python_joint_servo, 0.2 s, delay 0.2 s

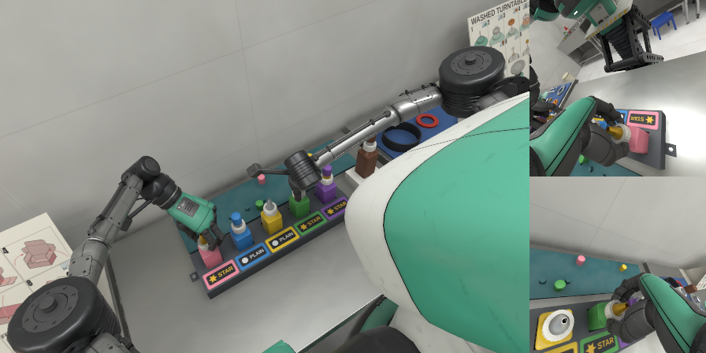R joints 99 29 -113 109 55 -88 124, 481 -93 125, 0 1 -100, 79 -61 0, 27, tips 15 26 124, 24 68 125, 6 68 125, -10 43 56, -22 42 51. L joints 88 36 -97 67 124 -92 -115, 482 177 124, 0 -1 -100, 79 62 -1, 27, tips 15 -25 124, 24 -68 125, 6 -68 125, -10 -42 56, -22 -41 51. Torso joints 285. Base. Camera 45 194 776, 61 -27 -74, -50 -86 -10
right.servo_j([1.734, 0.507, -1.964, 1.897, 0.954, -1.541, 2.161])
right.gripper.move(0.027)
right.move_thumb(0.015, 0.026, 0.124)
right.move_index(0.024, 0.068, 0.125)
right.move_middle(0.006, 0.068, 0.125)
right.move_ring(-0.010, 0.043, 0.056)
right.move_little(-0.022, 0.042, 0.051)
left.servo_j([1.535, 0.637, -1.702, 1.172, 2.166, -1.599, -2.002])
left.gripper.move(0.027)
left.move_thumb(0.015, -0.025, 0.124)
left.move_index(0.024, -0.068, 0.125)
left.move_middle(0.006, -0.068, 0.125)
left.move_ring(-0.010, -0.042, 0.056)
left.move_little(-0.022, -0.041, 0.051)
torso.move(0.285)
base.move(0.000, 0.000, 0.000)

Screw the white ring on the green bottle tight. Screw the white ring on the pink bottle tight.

right.servo_j([1.665, 0.369, -1.884, 1.695, 1.134, -1.772, 2.464])
right.gripper.move(0.013)
right.move_thumb(0.017, 0.041, 0.120)
right.move_index(0.023, 0.060, 0.123)
right.move_middle(0.006, 0.060, 0.122)
right.move_little(-0.021, 0.041, 0.051)
left.servo_j([1.566, 0.485, -1.758, 1.057, 2.065, -1.802, -2.357])
left.gripper.move(0.013)
left.move_thumb(0.016, -0.040, 0.120)
left.move_index(0.022, -0.059, 0.123)
left.move_middle(0.006, -0.060, 0.122)
left.move_ring(-0.011, -0.042, 0.056)
left.move_little(-0.021, -0.041, 0.051)
